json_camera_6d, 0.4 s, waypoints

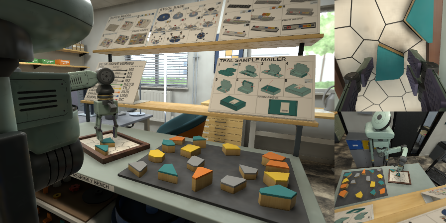R -254 99 808, 0 98 18, -79 11 -60, 53. Base. Camera 310, 1 -98 -18
{"arm": {"position": [-0.254, 0.099, 0.808], "rotation": [0.614, 0.148, -0.775, -0.789, 0.109, -0.604], "gripper": 0.053}, "base": [0.000, 0.000, 0.000]}

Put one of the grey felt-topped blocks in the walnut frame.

{"arm": {"position": [-0.180, 0.098, 0.708], "rotation": [0.207, 0.176, -0.962, -0.978, 0.027, -0.205], "gripper": 0.072}, "base": [0.000, 0.000, 0.000]}
